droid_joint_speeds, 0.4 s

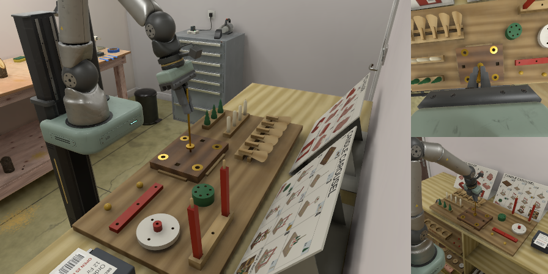R joints -11 4 -15 124 7 34 -9, 480 -19 1039, 31 3 -95, -1 -100 -3, 5. Torso joints 517. Base. Camera 903 -687 1381, -42 77 -48, 88 48 -1

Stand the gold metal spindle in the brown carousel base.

[0.00, 0.03, 0.01, 0.03, 0.02, -0.06, -0.02, 1.00, 0.000, 0.000, 0.000, 0.000]
